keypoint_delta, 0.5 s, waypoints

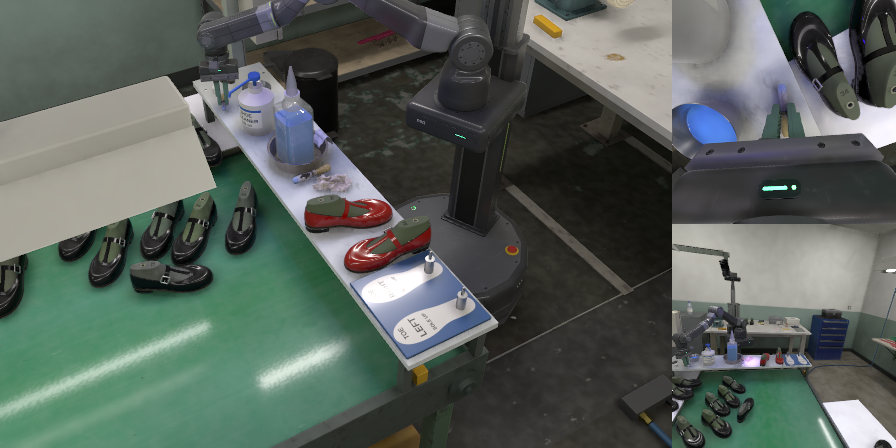R -351 1224 1829, 2 99 -14, -99 1 -12, 9. Base. Camera 1243, -1 69 72, 100 1 0

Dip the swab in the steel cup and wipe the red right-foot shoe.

R512435511501498494520501508 B500500500
